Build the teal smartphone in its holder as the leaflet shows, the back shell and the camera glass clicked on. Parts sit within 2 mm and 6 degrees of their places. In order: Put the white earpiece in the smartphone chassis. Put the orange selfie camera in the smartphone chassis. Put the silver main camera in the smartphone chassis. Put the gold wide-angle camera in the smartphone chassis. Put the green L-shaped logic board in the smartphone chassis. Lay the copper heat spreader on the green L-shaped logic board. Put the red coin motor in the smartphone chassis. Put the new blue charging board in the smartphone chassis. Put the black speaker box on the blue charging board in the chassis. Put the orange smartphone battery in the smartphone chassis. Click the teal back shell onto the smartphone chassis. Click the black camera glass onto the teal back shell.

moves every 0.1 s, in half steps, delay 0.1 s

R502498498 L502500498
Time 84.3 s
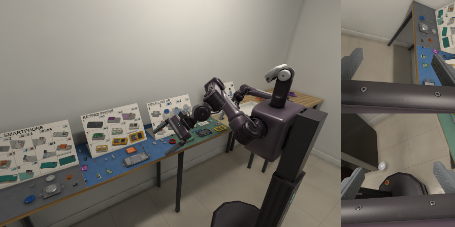C527 R606662552448561440456541580110e715630578 L489615412421558479453465581110e563580496

R502496498 L502496498
R502488498e496488501 L502486498e501492504
R502474498e496476501 L502474498e501478504
R502464498e496464501 L502466498e501466504
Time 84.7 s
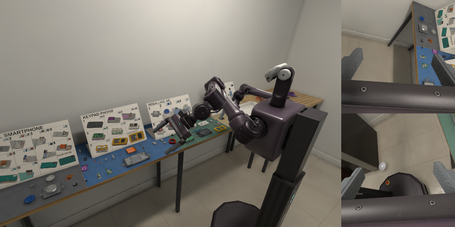C527 R606658552448561440456541580110e715627578 L489612412421558479453466581110e563577496

R502456498e496458503 L502456498e500460502
R500446498e494454503 L502446498e502456502
R500444498e494456503 L502446498e502456502
R502450498e496456503 L500450498e502458502
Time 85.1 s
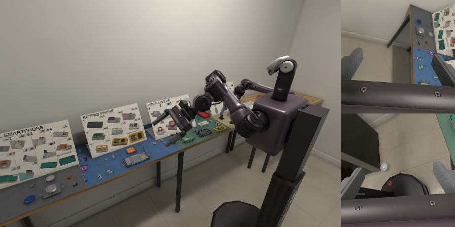C527 R606647552448561440456541580110e715617578 L489601412421558479453465581110e563567496

R502456498e496458501 L500456498e502462502
R502460498e496462501 L502462498e501464504
R502460498e496460501 L502462498e501464504
R500458498e496460501 L502458498e500462502
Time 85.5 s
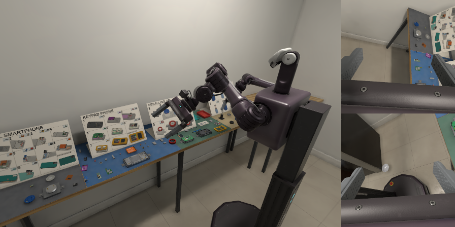C527 R606638552449561440456541580110e715607578 L489592412421558479453465581110e564557496

R500456498e496460503 L502454498e500462502
R502458498e496460501 L501456496e500462502
R502460498e498460500 L501462496e500464502
R502460498e496462501 L502462498e501466504
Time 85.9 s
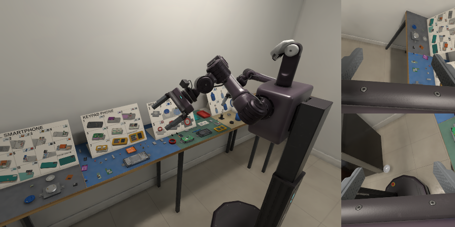C527 R606629552448561440456541580110e715598578 L489582412421558479453466581110e563548496

R502462498e496462501 L502462498e501466504
R502462498e496462501 L502462498e501464504
R502462498e496462501 L502464498e501464504
R502468498e496462501 L502470498e499466504
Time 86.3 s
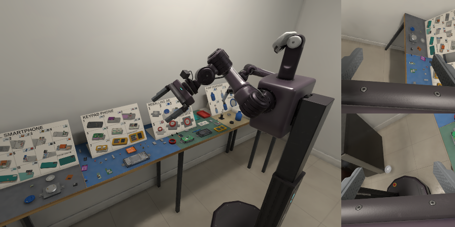C527 R606620552448561440456541580110e715589578 L489574412421558479453465581110e563539496

R502480498e496474501 L502480498e499480504
hold
hold
hold
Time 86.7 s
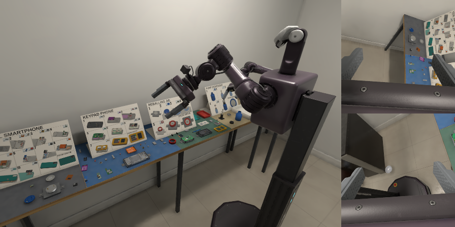C527 R606618552449561440456541580110e715586578 L489572412421558479453466581110e563536496

hold
hold
R491510506499506506460
R479526518498512513460
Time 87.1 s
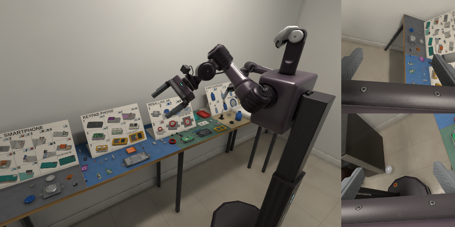C527 R605619553446560441457540581110e716587578 L489572412421558479453465581110e563536496

R471544532497518517460
R470560546498524521500
R477578561500532520500
R487594572504540520460
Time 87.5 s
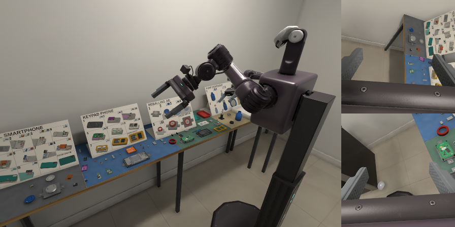C527 R598633563429551451466537587083e721591574 L489572412421558479453466581110e563536496

R504602577507544515460
R522606577510544508460
R540606572513542504467
R553604567514540499500
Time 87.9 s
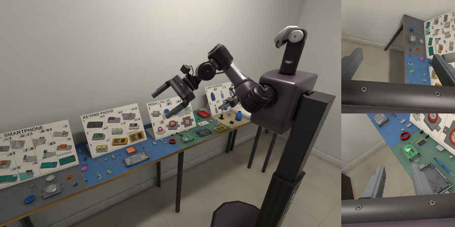C527 R602656580414547479493529596025e728593568 L489572412421558479453465581110e563536496

R566600561515536493500
R578596557517534491500
R584590548516532489500
R586580539516530487500
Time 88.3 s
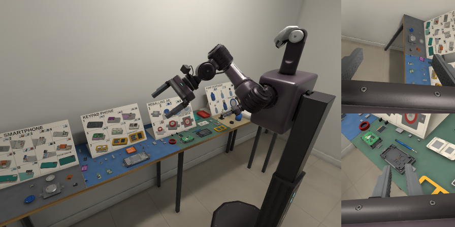C527 R618677592416554507519517597021e733593564 L489572412421558479453465581110e563536496

R581566532514526487500
R573556523514520487500
R564542519512516490500
R553532513508512490500
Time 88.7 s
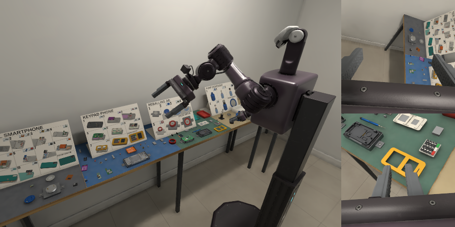C527 R635690598424559526535505593021e735592562 L489572412421558479453465581110e563536496

R542524508507510493500
R531516504505506495500
R516508501504504497500
hold
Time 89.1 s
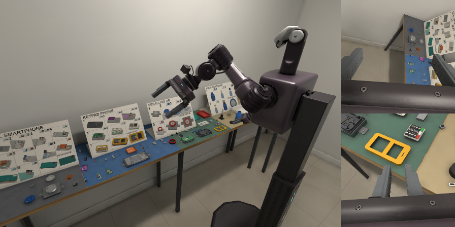C527 R642694600428561532540500591021e736592561 L489572413421558479453466581110e563536496

hold
hold
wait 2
R499496494
hold
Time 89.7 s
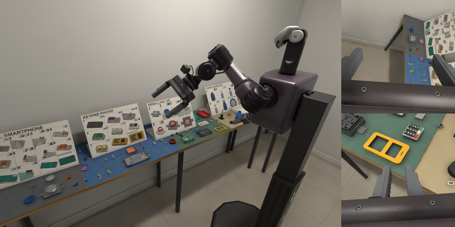C527 R642694600428561532541500591021e736592561 L489572413421558479453466581110e563536496

hold
hold
R509502515
R518506533500502500500
R526510552500506500500
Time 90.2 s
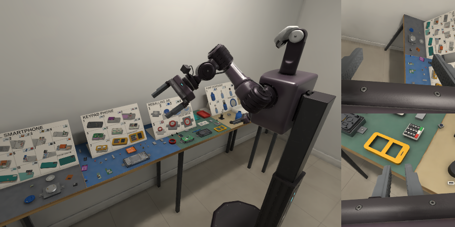C527 R643695602428561533541500591021e736592561 L489572412421558479453465581110e563536496

R532514565500508500500
R536518573500510498500
R535518569500510498500
R528520554500506500500
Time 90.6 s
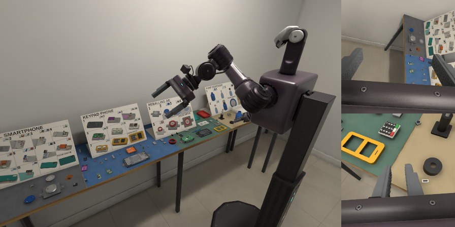C527 R650699617430562537547500588021e734596562 L489572413421558479453466581110e563536496

R521524537500504500500
R510522519
R503518506
hold
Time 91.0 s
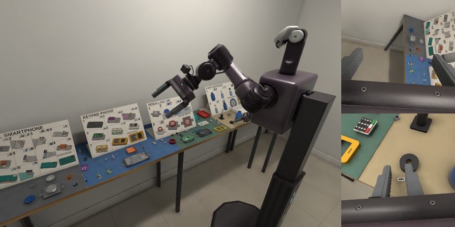C527 R654704624431562538549500587021e732601562 L489572413421558479453466581110e563536496

hold
hold
R500512500500502500500
R500526500
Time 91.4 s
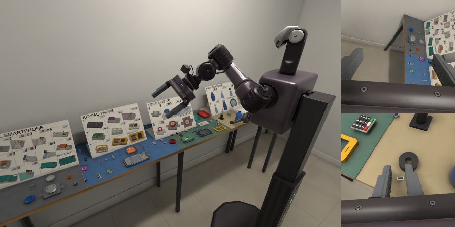C527 R654706625432562539549500587021e731602562 L489572412421558479453465581110e563536496

R500524498
R500516498e487512505
R502510498
R500504498502500500497
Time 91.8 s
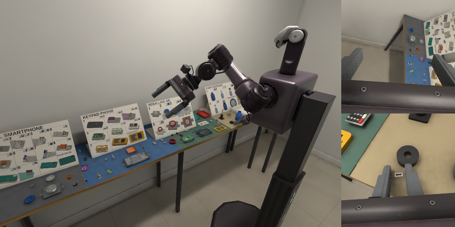C527 R654710625432562539549500587021e729605562 L489572413421558479453466581110e563536496

hold
hold
hold
R500498498500500500497
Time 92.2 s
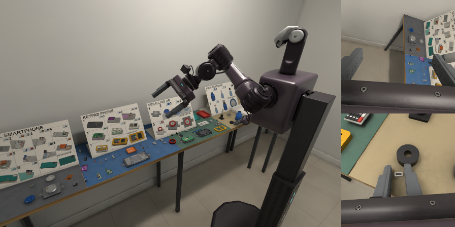C527 R654711625432562539550500587018e729605562 L489572413421558479453465581110e563536496

hold
R500496498500500500497
hold
R500498498500500500497
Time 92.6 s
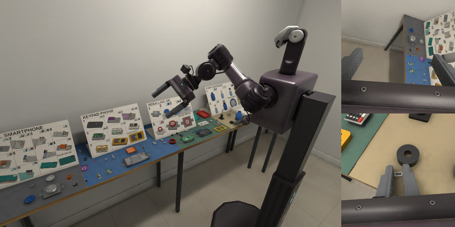C527 R654711625432562539550500587014e729605562 L489572413421558479453465581110e563536496

hold
R500494498
R500478498
R497460496
R486446488500496500500
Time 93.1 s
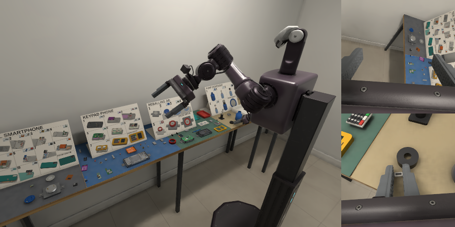C527 R653706625432562539550500587013e730602563 L489572413421558479453466581110e563536496

R466442480500492500500
R430462462500490500500
R399484447500488498500
R385492440500484498500
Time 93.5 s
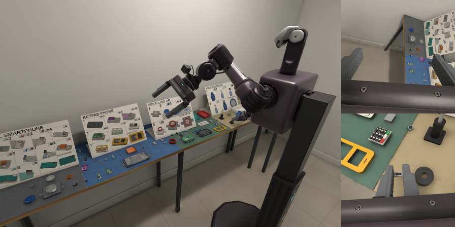C527 R639698618429562534543500590013e730599564 L489572412421558479453465581110e563536496

R383494438500482498500
R383496436500480498500
R383496436500480500500
R383494436500480500500
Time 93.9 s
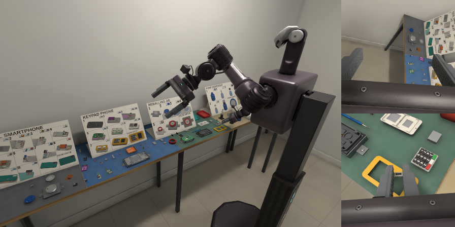C527 R613698604426563523529500596013e721608566 L489572413421558479453466581110e563536496

R383494436500480498500
R383496438500480498500
R385496440500482498500
R392494443500484498500
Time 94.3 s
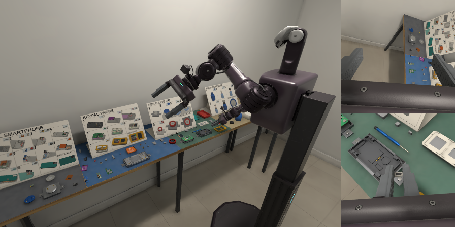C527 R586697591424564512515500599013e705617569 L489572412421558479453465581110e563536496

R400494445500486500500
R414496451500490500500
R425496459500492500500
R439496467500494500500
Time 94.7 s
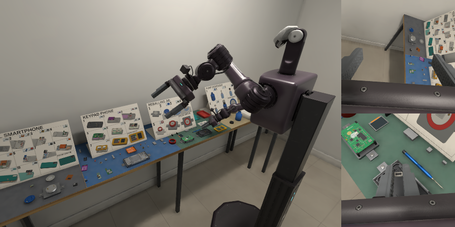C527 R566697580423564505506500600013e689622569 L489572412421558479453465581110e563536496

R452496472500496500500
R466498480
R477498486500498500500
R490498492
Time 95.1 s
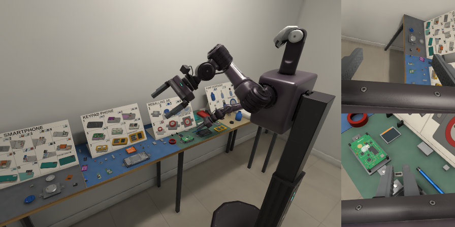C527 R557696576424564503504500600013e681624568 L489572412421558479453465581110e563536496

R500498498
hold
R502498500
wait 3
R504498501
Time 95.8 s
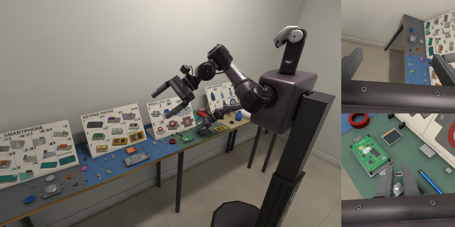C527 R557696575424564503504500600013e681624568 L489572412421558479453465581110e563536496

hold
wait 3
R504500499
B501501500
R506498499
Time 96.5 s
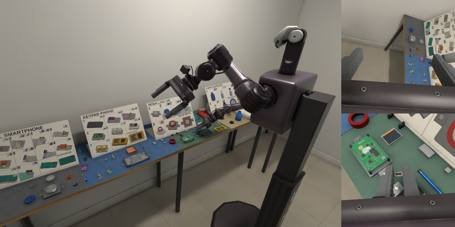C527 R557697576424564503504500600013e681624568 L489572412421558479453465581110e563536496

R508498499 B501502500
R508498499 B502502501
R508498499 B502502501
R508498501 B502503501
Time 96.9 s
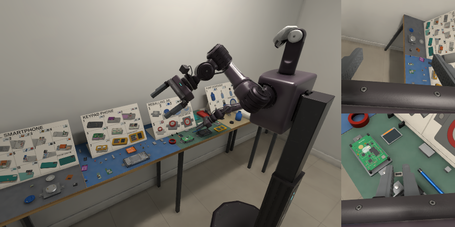C527 R557696576424564503503500600013e681624568 L488572412421558479453465581110e562536496

R512498500 B503503500
R512498498 B504503500
R512500500 B503504501
R514500501 B503505501
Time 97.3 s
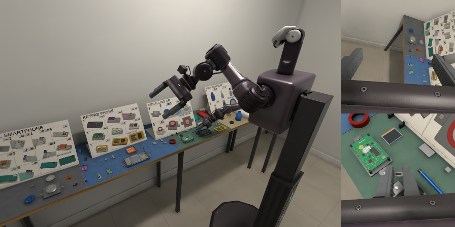C527 R557696576424564503503500600013e681623568 L486572412421558479453465581110e560536496

R516498499500502500500 B504505501
R516498497 B505505501
R516498499 B505505501
R518498501 B505505501
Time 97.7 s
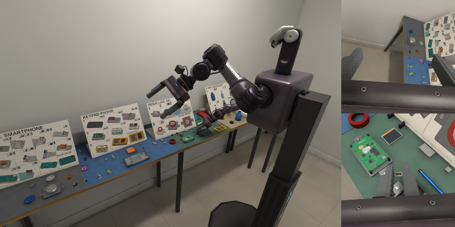C527 R557696575424564503504500600013e681623569 L483572411421558479453465581110e557536496

R521498502 B505506502
R520498500 B505507502
R522498498 B506507501
R522500498 B506507501
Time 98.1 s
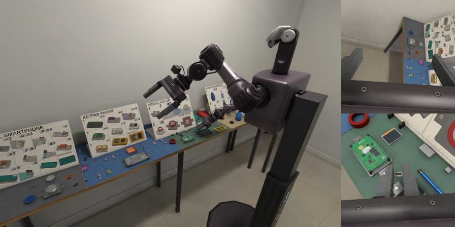C527 R557696576424564503503500600013e681622569 L480572411421558478452466581110e553536496

R522500500 B507507502
R524500500500502500500 B507508502
R524498500 B507508502
R524498500 B507508502
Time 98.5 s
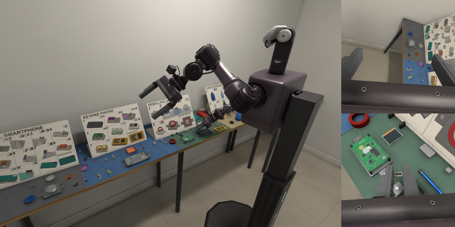C527 R557697575424565503504500600013e680621570 L476572410421558478452465581110e548536495

R526498499 B508508502
R529500501 B508509502
R529500501 B508509502
R528498499 B508510502
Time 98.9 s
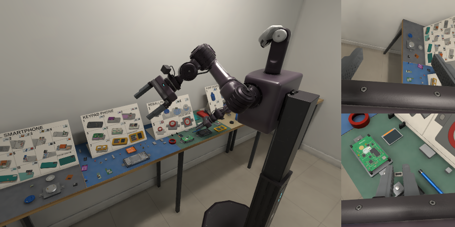C527 R557697576424565503503500600013e679619570 L471572409422558477451465580110e543536495

R530498498500502500500 B508510502
R531498500 B509510502
R531498500 B509510502
R531500500 B509510502
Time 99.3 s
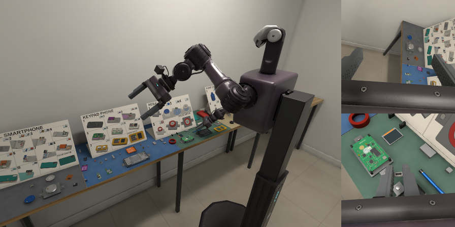C527 R557696575424565503504500600013e678617571 L466572408422558477451465580110e536536494

R533500500 B509511502
R535498500500502500500 B510511502
R534498498 B510511502
R533500500 B510511503
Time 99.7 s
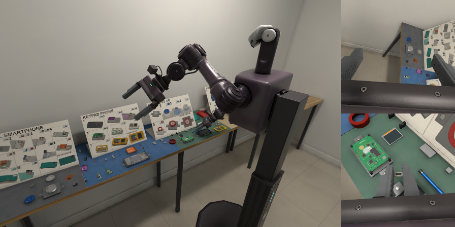C527 R557696575424565503504500600013e677614571 L460572408422558476450465580110e530536494

R535500500 B510512503
R536498499 B510512503
R535498500500502500500 B510512502
R535500500 B511512502
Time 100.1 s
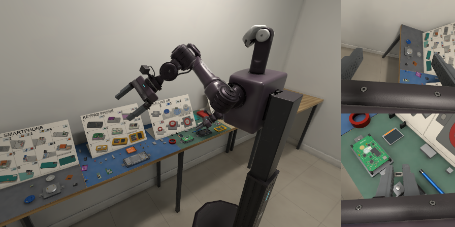C527 R556696575424565502503500600013e674611570 L453572406422558476450465579110e523536493

R536500499 B511512503
R537498501 B511512503
R537498501 B511513503
R538498499500502500500 B511513502
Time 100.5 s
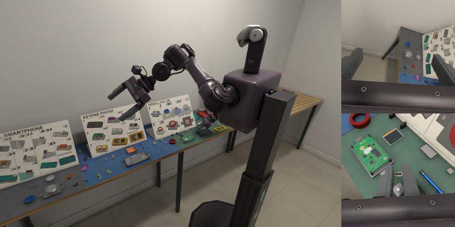C527 R556696575424565502503500600013e671607570 L446572405422558475449465579110e515536492

R538498499 B511512502
R538500499 B511512503
R538500499 B511513503
R537498501500502502500 B511513503
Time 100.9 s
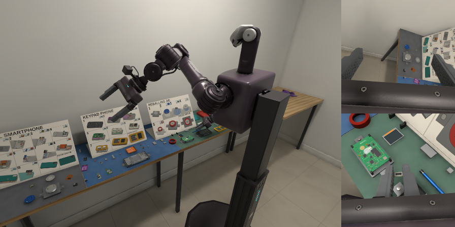C527 R556696575424565502503500600013e668603570 L440572403422558474448465578110e507536492

R538500499 B511513503
R538498499 B512513503
R538498499 B512513503
R539500501500502500500 B511513503
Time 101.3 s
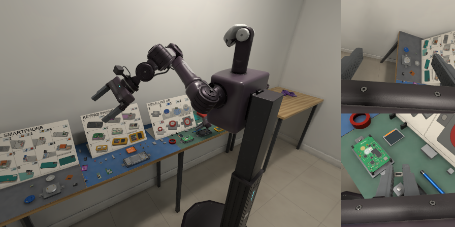C527 R556696575423564503503500600013e663598569 L432572402423558474448465578110e499536491

R539500501 B511513502
R540498499 B512513502
R538498499 B512513503
R536500499 B511513503
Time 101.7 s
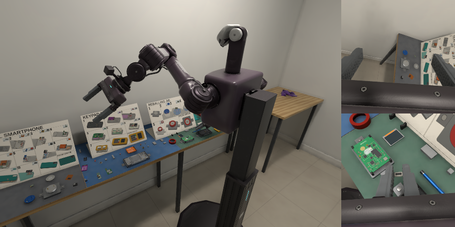C527 R556696575423564503503500600013e658593569 L425572401423558473447465577110e491536490

R536498499500502500500 B511513503
R538498499 B511513503
R538500499 B511513503
R538500499 B511513503
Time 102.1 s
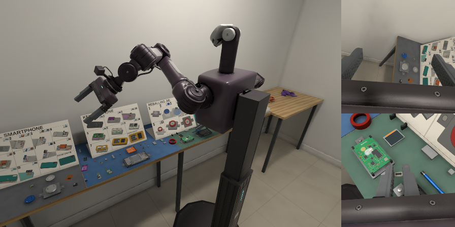C527 R556696574424564502503500600013e652589568 L418572399423558472446466577110e483536488

R539500501500502500500 B512513503
R537498501 B512513502
R536498499 B511513502
R536500499 B510512503
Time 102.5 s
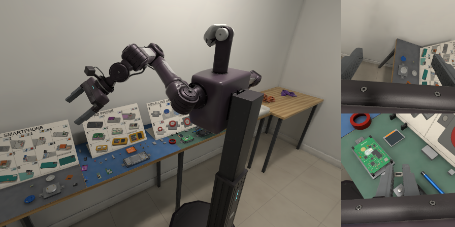C527 R555696574424564502503500600013e645585568 L411572397423558472446466577110e476536488

R536498499 B511512503
R536498499500502500500 B511512503
R535500500 B510512502
R532500498 B510512502
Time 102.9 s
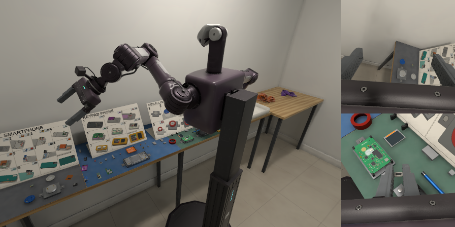C527 R555696574424565502503500600013e638581567 L404572395424558471445465576110e468536486

R534498498 B511512503
R535498500502502500500 B510512503
R533498502 B510511502
R534498498 B510511502
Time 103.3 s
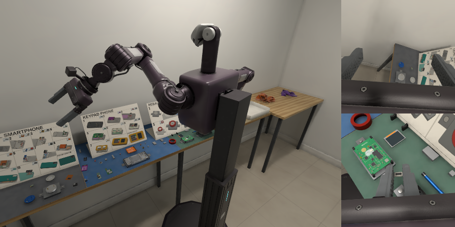C527 R555696574424565503503500600013e631579567 L398572394424558470444466576110e461536485

R534500498 B510511503
R531500500 B509511502
R530498498500502500500 B509510502
R530498498 B509510502
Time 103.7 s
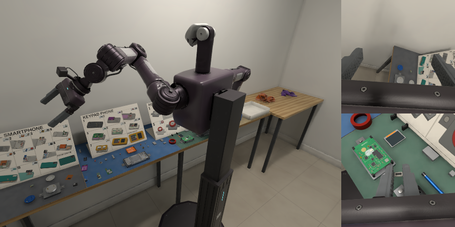C527 R555696574424565503503500600013e624577567 L392572392424558470444466575110e455536484

R528498499 B509510502
R528500499 B508510502
R528500499 B508510502
R528498499 B508509502
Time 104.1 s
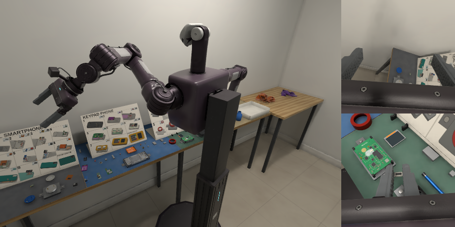C527 R555697574424565502503500600013e618576567 L386572391424558469443466575110e449536483

R526498499500502502500 B508509502
R524498500 B507508502
R524498498 B507508502
R524498500 B507508502
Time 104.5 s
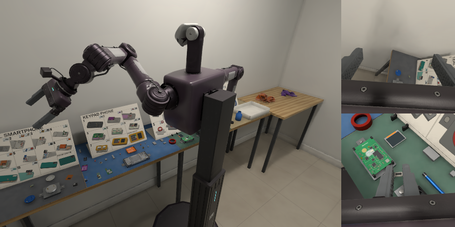C527 R555696574423564503503500600013e612575567 L382572389424558469443466575110e444536482

R522500498 B507508502
R520498498 B506507501
R520498498500502498500 B506507501
R520500498 B506507502
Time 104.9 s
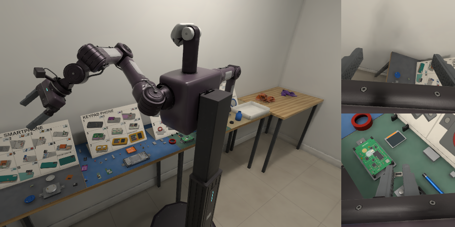C527 R555696574424564502503500600013e608575566 L378572388425558469443466574110e439536481

R518500497 B506506502
R516498497 B505506501
R516498499 B505506501
R516498499 B505505501
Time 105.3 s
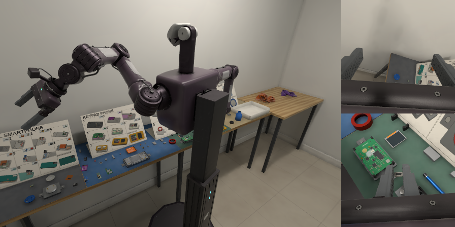C527 R554696574424565502503500600013e604575566 L374572387425558468442466574110e435536480

R514498497 B504505501
R514500499 B504505501
R514500497 B504504501
R512498498 B503503501
